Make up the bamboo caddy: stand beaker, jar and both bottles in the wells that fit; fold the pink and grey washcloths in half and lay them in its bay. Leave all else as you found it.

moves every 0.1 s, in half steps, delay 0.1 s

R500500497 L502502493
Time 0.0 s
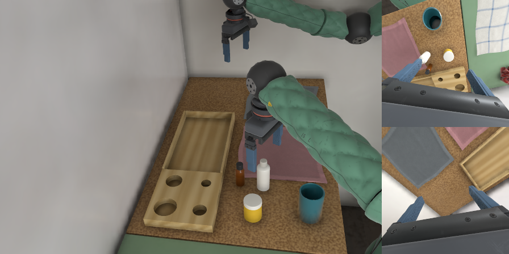C536 R529665577500600500436500423110e641657588 L533668435499600499436499423110e594637324

L503506500e453468511
L510512499500504500495e456460505
L524526497500508500500e469466499
L544538495501512499490e485480498
L560550494503516500500
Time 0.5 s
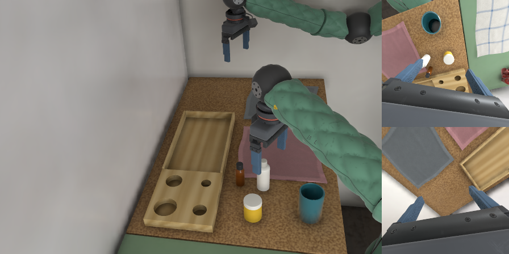C536 R529665577500600500436500423110e641656588 L537671434499600499434499425100e596635322

L570558493503520500495
L574566491501522499500
L574568491501522499496
L572564493501520499500
L564556492501518499500
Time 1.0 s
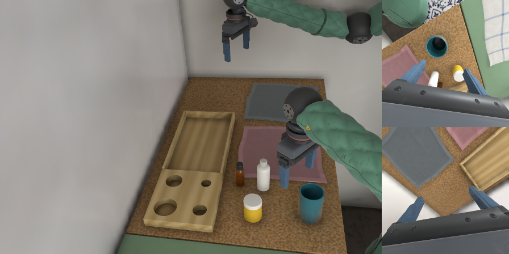C536 R529665577500600500436500423110e641657588 L555686433500600500422499438091e610638316

L547542495500514500500
L531530495500508500500
L516516496501504499500
hold
hold
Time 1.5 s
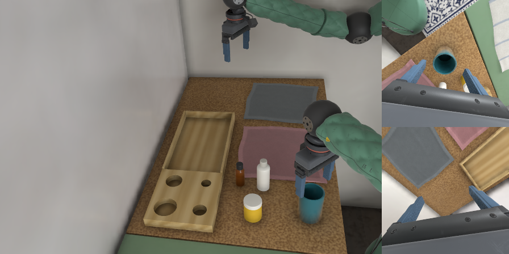C536 R529665577500600500436500423110e641656588 L564694432500600500416500445091e617637313

L500504500
hold
hold
L500512500
L499524501
L497542503
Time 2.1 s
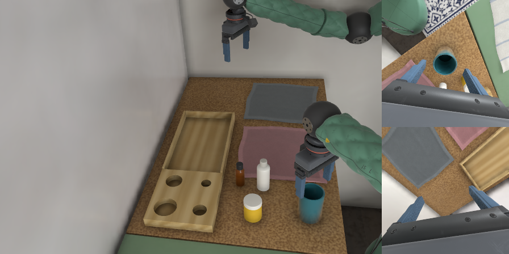C536 R529665577500600500436500423110e641656588 L565695432500600500417500445091e617637314

L497556503
L500560500
L501552499
L500538497
L500526497
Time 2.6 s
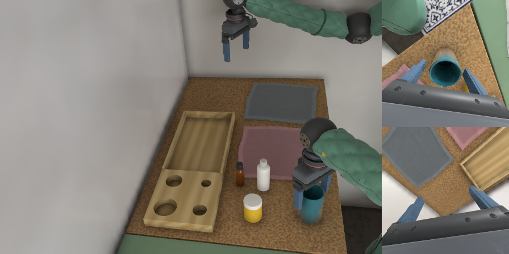C536 R529665577500600500436500423110e641656588 L564707432500600500417500445091e616639315

L501514499
hold
hold
L500504497500500500468
hold
hold
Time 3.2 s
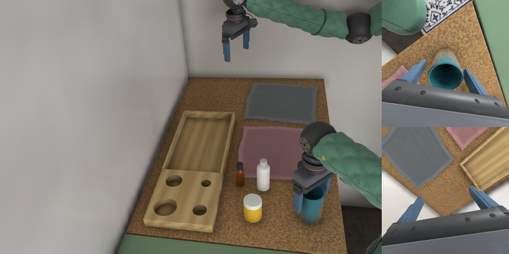C536 R529665577500600500436500423110e641656588 L564710432500600500417500445091e616640315

hold
hold
hold
L500500497
L499490499
L496474498500502500490
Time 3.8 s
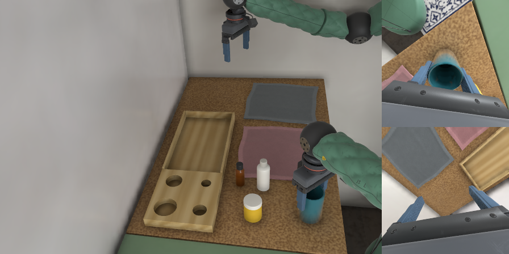C536 R529665577500600500436500423110e641656588 L564709432500600500417500445065e616640315

L482452501
L462434503501504499500
L436432505501506499500
L415440505500508500500
L401452508500508500500
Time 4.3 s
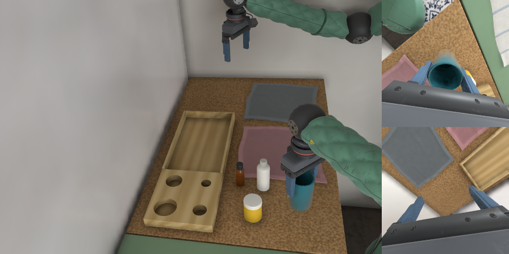C536 R529665577500600500436500423110e641656588 L554695433500600500415500448065e610637316

L396464509500508500500
L391480509500508500500
L388492509500508500500
L388498509500508500500
L392500507501508501500
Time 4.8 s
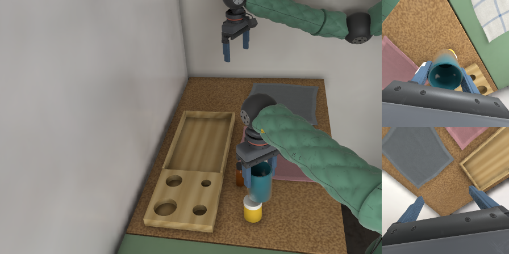C536 R529665577500600500436500423110e641657588 L527688436500600499411500454065e590630322

L399502506501508501500e405454547
L408504507501506501500e418470549
L404504505501506501500e438524560
L403510508501508501500e456572571
L399516509500508500500e455578580
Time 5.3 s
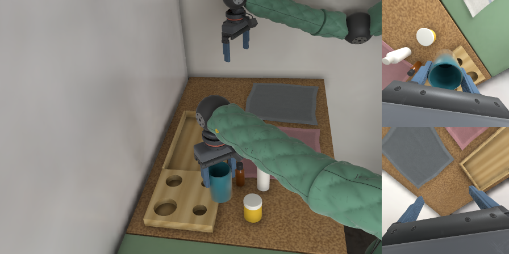C536 R529665577500600500436500423110e641657588 L501689438500600500409500459065e574624331

L395516510500508500500
L392516510500508500500
L391518512501508501500
L396522512501508501500
L413528510501508501500
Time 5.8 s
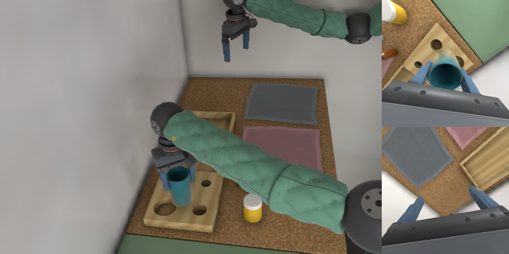C536 R529665577500600500436500423110e642657588 L473692441500600500406500466065e564637348

L439534508
R502500496 L467536503
L491528503
L500516500
hold
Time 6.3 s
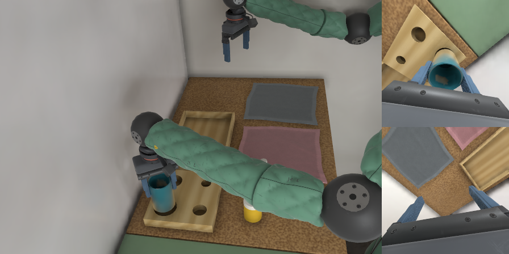C536 R529665577500600500436500423110e642657588 L462699443500600500405500468065e559643359

L501504499
hold
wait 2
L500504497
L500506497
hold
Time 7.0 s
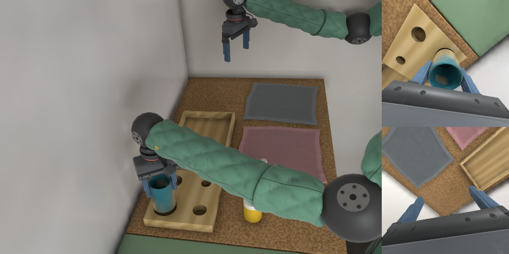C536 R529665577500600500436500423110e642657588 L462700443500600500405500468065e559643359

hold
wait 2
L500508500
L500512500
L500514500
L499512499
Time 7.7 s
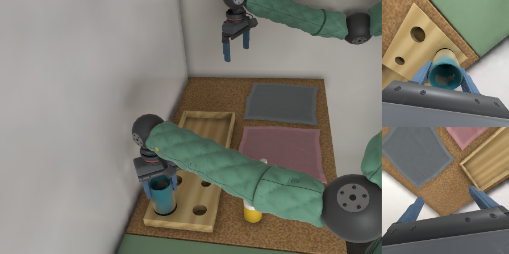C536 R529665577500600500436500423110e642657588 L462701443500600500405500468065e559644360

L499512499
L500512497
L501514499
L501514499
L499512499
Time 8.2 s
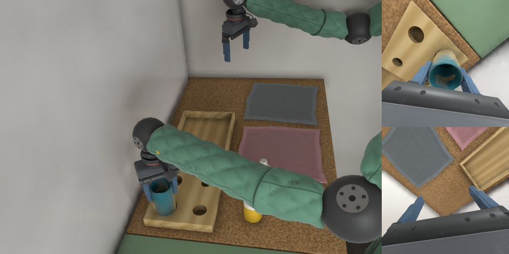C536 R529665577500600500436500423110e642657588 L462704443500600500405500468065e559645360

L499512499
L499512499
L500512497
L500512497
L500510497
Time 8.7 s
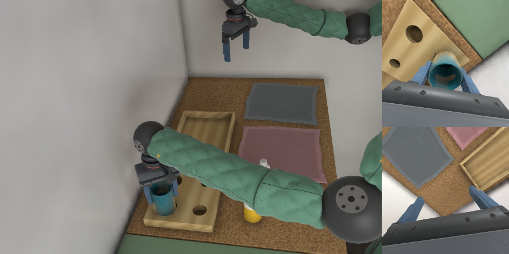C536 R529665577500600500436500423110e642657588 L462706443500600500405500468065e559646361

hold
hold
hold
L501504499500500500515
hold
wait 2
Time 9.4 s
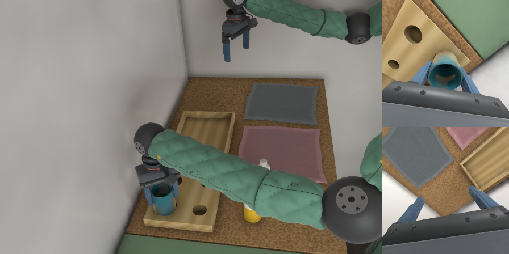C536 R529665577500600500436500423110e642657588 L462707443499600500405499468070e560647361

hold
L499504499
L499498499
L499488499
L500468497
L500444497
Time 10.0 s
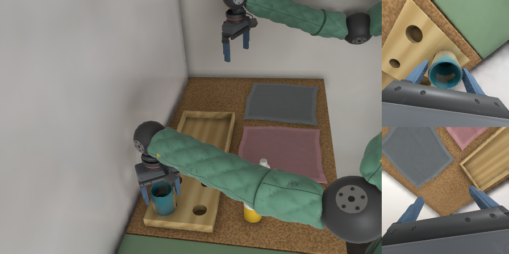C536 R529665577500600500436500423110e642657588 L462705443499600500405499468080e559646361

L516432496
L546442493500496497500
L575466487500490497500
L593492485500488500500
L605510484500488500497e536486450
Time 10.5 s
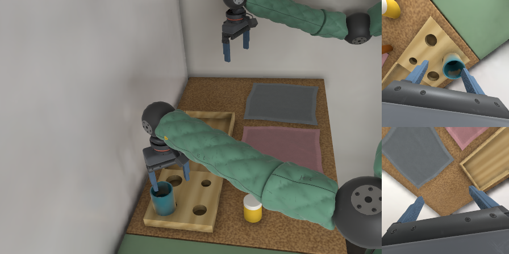C536 R529665577500600500436500423110e642657588 L472691441500600500407499464080e561639352

L608520484501488499500
L608524484501488499500
L604524483501488499500
L605528484500488497500
L605526484500488497500e535502473
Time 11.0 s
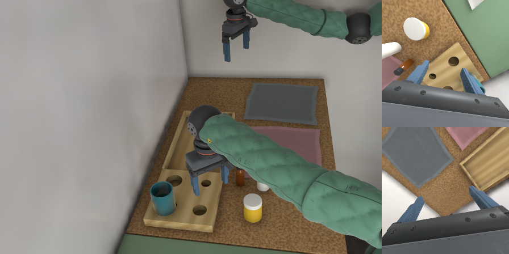C536 R529665577500600500436500423110e642657588 L499695438499600500411499454077e573632335

L602526484501488499497
L595524485501488499500
L574520489500490497500
L550516492500494497500
L527508494
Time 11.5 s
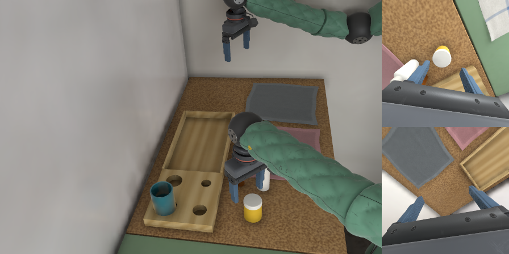C536 R529665577500600500436500423110e641657588 L522700435500600500416500446074e587632325

L511506498
L503504497500500500500
L500504497
hold
L501510499
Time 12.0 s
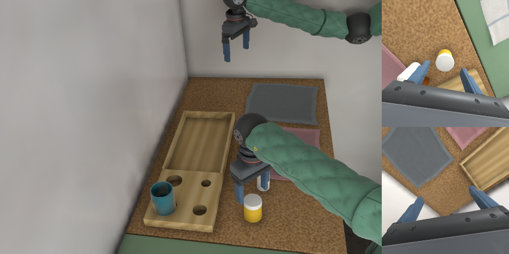C536 R529665577500600500436500423110e641657588 L525701435500600500416499445074e589632324

L501522499
L501538499
L501554499
L501560499
L500550497
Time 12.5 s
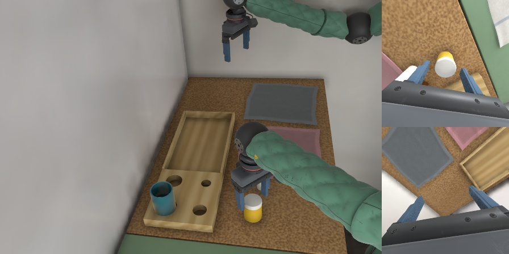C536 R529665577500600500436500423110e641657588 L525709435500600500416500445074e589635325

L500530497
L501516499
hold
hold
L500502497501500499471
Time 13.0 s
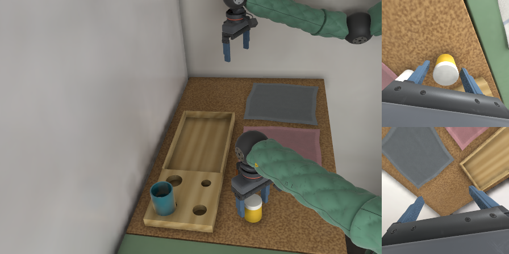C536 R529665577500600500436500423110e641657588 L525714435500600500416499445074e590638327

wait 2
L500504497500500500500
hold
L500504497500500500494
L500498497
L500488497
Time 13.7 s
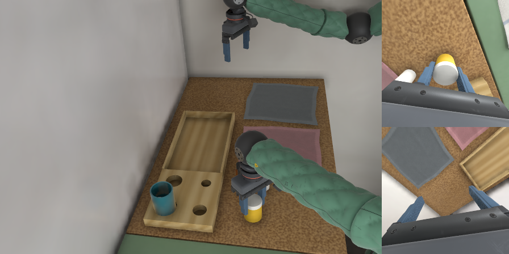C536 R529665577500600500436500423110e641657588 L525714435500600500416500445050e590638327

L494472503500498500500
L480454511500494500500
L460446524500490500500
L439456535500484500500
L425474543501480499500e444558574
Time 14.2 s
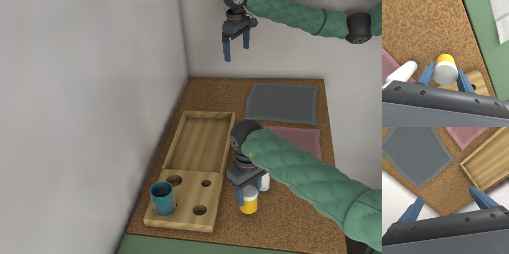C536 R529665577500600500436500423110e641657588 L521705438499600500419499442050e586636328

L413484548501478499500e447580593
L410490551500476500500e442576603
L409492552501476501500e437560605
L410496551501476501500e438552607
L410498551501478501500e438548612
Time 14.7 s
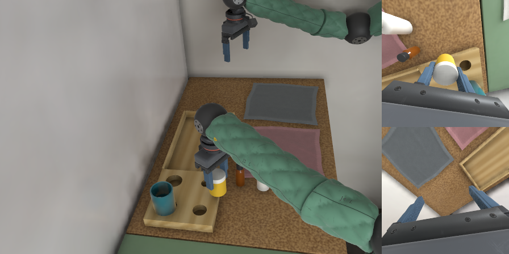C536 R529665577500600500436500423110e641657588 L499700450500600500432500427050e575650346

L409496552500478500500
L409498552500476500500
L412502552500476503500
L423512544500480503500
L442522532501486501500
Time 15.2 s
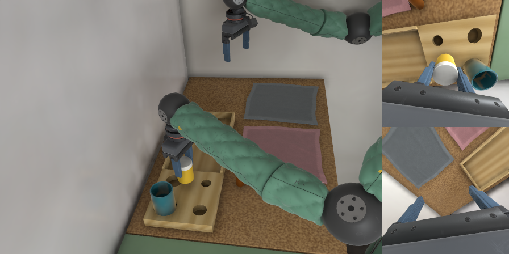C536 R529665577500600500436500423110e641657588 L476699464500600500449500414050e562658370

L467528517500492500500
L490528504
hold
L500508497
L500504497
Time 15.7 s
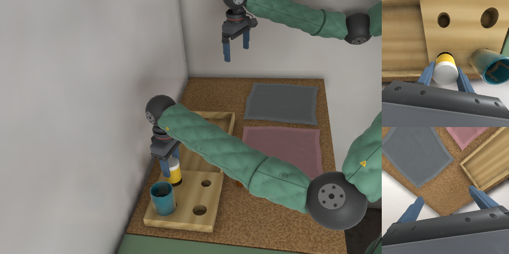C536 R529665577500600500436500423110e642657588 L468704469500600500455500411050e559661380

hold
L500506497
L500508497
L500512497
L500514497
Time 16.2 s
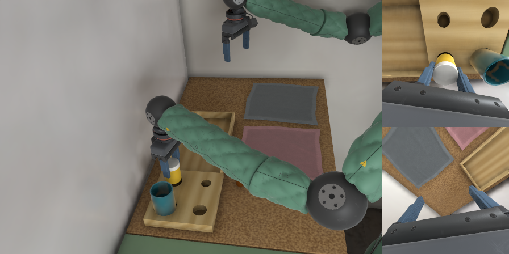C536 R529665577500600500436500423110e642657588 L468705469500600500455500411050e559661380

L500514497
L500514497
L500514500
L500516500
L500514497
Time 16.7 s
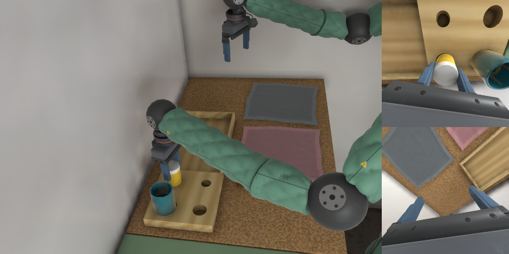C536 R529665577500600500436500423110e641657588 L468708469500600500455500411050e559662380

L500514497
L500514497
L501514499
L500514497
L500514497
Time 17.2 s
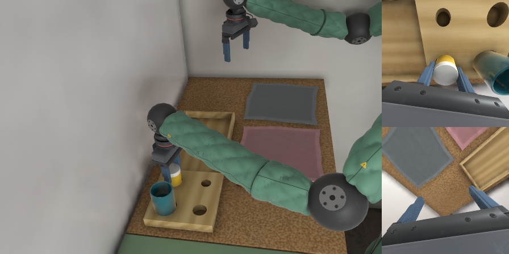C536 R529665577500600500436500423110e641657588 L468711469500600500455500411050e560663381

L500512497
hold
hold
L499506499500500500515
hold
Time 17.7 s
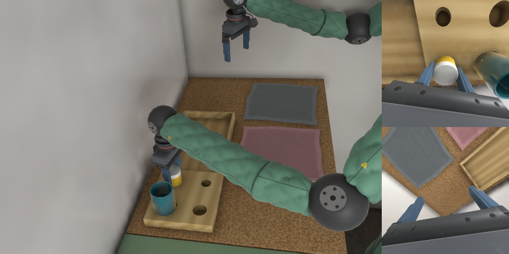C536 R529665577500600500436500423110e641657588 L468712469500600500455500411050e560663381

hold
hold
L501500499
L501488499
L502470496
L504444496
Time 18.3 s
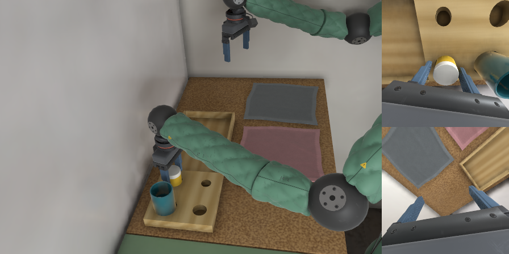C536 R529665577500600500436500423110e641657588 L468712469500600499455500411065e560663381

L519430496
L551438493
L584458490
L605476487
L608486487501500499500
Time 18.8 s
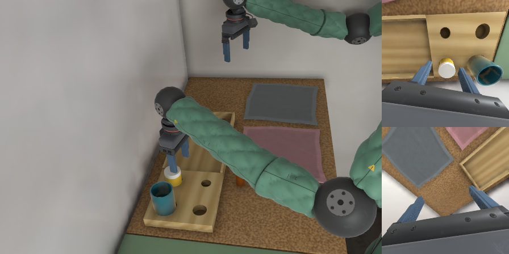C536 R529665577500600500436500423110e641657588 L477697468499600499455499411065e562660372

L611492487e519484455
L611494487e509470454
L612492486e511476459
L612494486e521498475
L615494486
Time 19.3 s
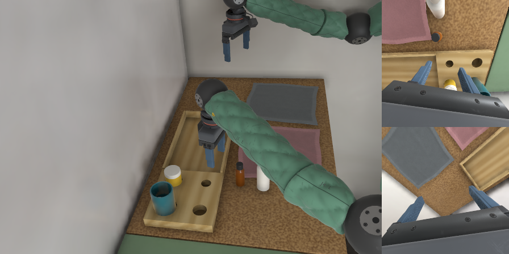C536 R529665577500600500436500423110e641657588 L505693466499600500455499411065e570654354

L612496486501500499497
L604500485
L587502488
L561502489e494508511
L536504491e481502518
